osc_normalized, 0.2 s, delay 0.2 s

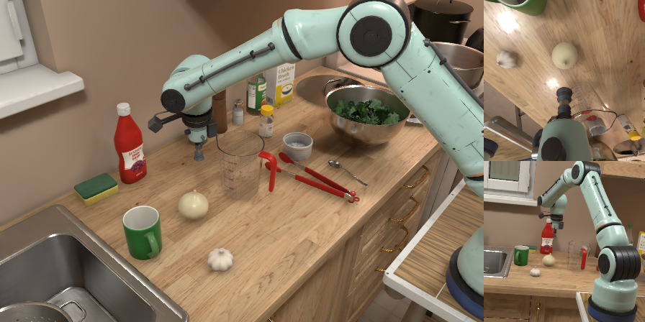R 444 -681 168, 0 0 -100, -25 -97 0, 40. Camera 1001 -50 746, -61 -55 -57, -67 74 1

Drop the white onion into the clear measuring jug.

[0.011, 0.001, -0.083, 0.008, 0.005, -0.014, -1.00]
